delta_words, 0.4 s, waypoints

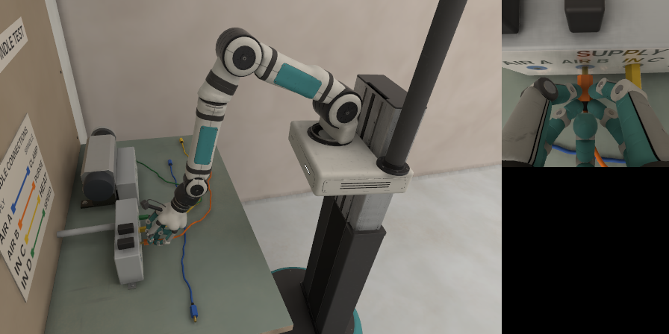R -255 835 785, -52 85 -14, 50 43 75, 18, tips 0 -20 147, 19 -6 147, 6 8 145, 12 -17 93, -10 -4 145. Base. Camera 904, 4 56 83, 100 -7 0

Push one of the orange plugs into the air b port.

R left 7 up 1 near 2 tipnear 1 ccw 1 tipleft 2 close 15t500500500i500500500m491491492r500500501l512504492
